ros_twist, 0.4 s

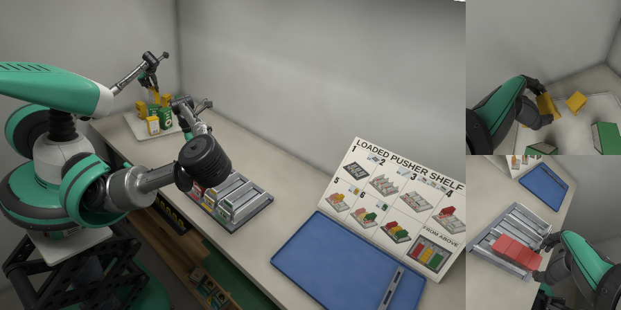R 404 -220 165, 5 16 -99, -5 -99 -16, 51, tips 15 14 124, 24 80 126, 6 80 125, -10 40 66, -22 39 60. L 669 437 158, 24 -3 -97, 3 -100 4, 44, tips 15 -17 124, 24 -77 125, 6 -77 125, -10 -42 57, -21 -41 51. Base. Camera -118 -769 772, 63 50 -60, 65 -75 6

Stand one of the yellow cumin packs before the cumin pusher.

right_twist: {linear: {x: 0.000, y: 0.000, z: 0.000}, angular: {x: 0.00, y: 0.00, z: 0.00}}
right_gripper: {position: 0.051}
right_thumb: {thumb_x: 0.000, thumb_y: 0.000, thumb_z: 0.000}
right_index: {index_x: 0.000, index_y: 0.000, index_z: 0.000}
right_middle: {middle_x: 0.000, middle_y: 0.000, middle_z: 0.000}
right_ring: {ring_x: 0.000, ring_y: 0.000, ring_z: 0.000}
right_little: {little_x: 0.000, little_y: 0.000, little_z: 0.000}
left_twist: {linear: {x: 0.001, y: 0.000, z: 0.123}, angular: {x: 0.00, y: 0.00, z: 0.00}}
left_gripper: {position: 0.030}
left_thumb: {thumb_x: 0.000, thumb_y: 0.000, thumb_z: 0.000}
left_index: {index_x: 0.000, index_y: 0.000, index_z: 0.000}
left_middle: {middle_x: 0.000, middle_y: 0.000, middle_z: 0.000}
left_ring: {ring_x: -0.002, ring_y: -0.002, ring_z: -0.001}
left_little: {little_x: 0.000, little_y: 0.000, little_z: 0.000}
cmd_vel: {linear: {x: 0.000, y: 0.000}, angular: {z: 0.000}}
